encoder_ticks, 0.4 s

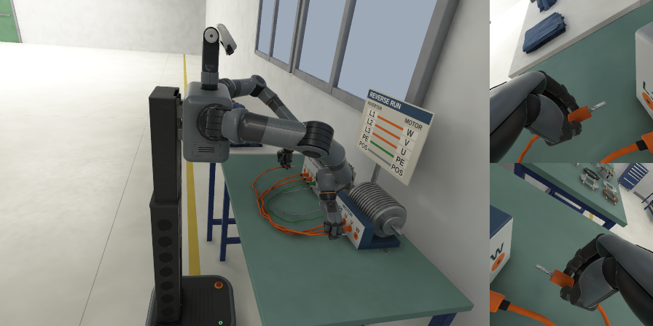R joints 86 50 -113 84 -103 76 -27, 540 -250 70, 12 6 -99, -7 -99 -7, 12, tips 16 31 123, 25 61 125, 6 57 124, -13 42 57. L joints 76 65 -103 92 -110 81 -24, 498 325 73, 13 -5 -99, 23 -97 7, 12, tips 16 -34 123, 25 -65 125, 6 -62 124, -14 -43 56. Torso joints 785. Base. Camera 27 -1107 784, 15 89 -43, 99 -12 9
3025,2616,759,3003,871,2911,1745,12,16,31,123,25,61,125,6,57,124,-13,42,57,2911,2791,878,3100,791,2967,1772,12,16,-34,123,25,-65,125,6,-62,124,-14,-43,56,785,0,0,2048

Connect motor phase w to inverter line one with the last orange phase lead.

3005,2589,756,2967,840,2867,1704,0,19,59,112,24,45,119,6,44,118,-13,42,57,2901,2741,862,3050,768,2924,1738,0,19,-59,113,24,-49,120,6,-49,118,-13,-43,56,787,0,0,2048
